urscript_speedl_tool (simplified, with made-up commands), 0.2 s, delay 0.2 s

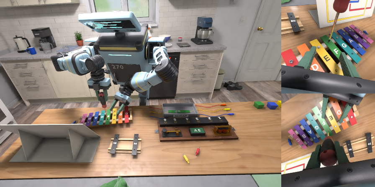R -238 434 658, -1 100 -2, 98 0 -19, 32. L -197 566 705, -53 54 -65, -77 0 63, 60. Base. Camera 637, -3 53 85, 100 5 0

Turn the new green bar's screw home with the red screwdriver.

right: speedl(in_tool([0.000, 0.005, 0.003, 0.04, 0.01, 2.07]), a=5)
right: rq_move(254)
left: speedl(in_tool([0.000, 0.000, 0.000, 0.00, 0.00, 0.00]), a=5)
left: rq_move(116)
set_base([0.000, 0.000, 0.00])
